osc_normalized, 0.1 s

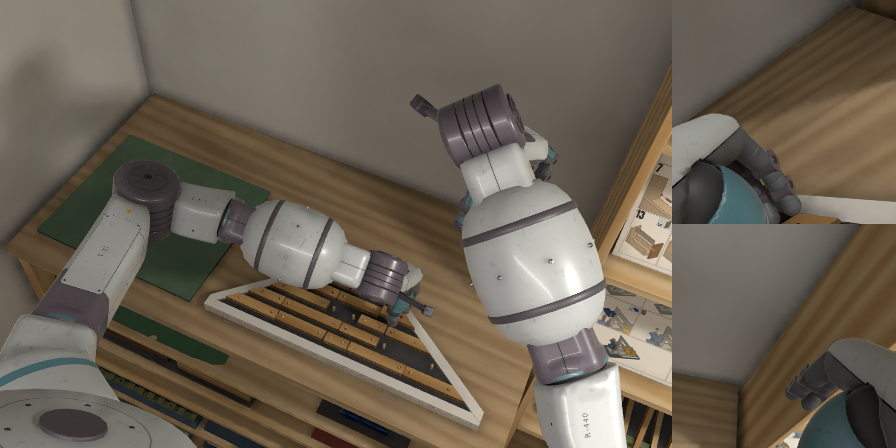R 717 60 568, 0 0 -100, 100 0 0, 119, tips 21 -14 152, 30 130 154, 6 130 155. L 722 215 55, -9 -2 -100, -90 -44 9, 22, tips 22 -35 153, 34 -77 155, 9 -78 154. Base. Camera 54 -342 1391, 41 48 -78, 78 -62 3

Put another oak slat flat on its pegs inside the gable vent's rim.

[0.000, 0.000, 0.000, 0.000, 0.000, 0.000, -1.00, 0.000, 0.000, 0.000, 0.000, 0.000, 0.000, 0.000, 0.000, 0.000, -0.001, 0.003, 0.027, 0.000, 0.000, 0.000, 0.57, -0.001, 0.007, 0.000, 0.000, -0.009, 0.000, 0.000, -0.012, 0.000, 0.000, 0.000, 0.000]
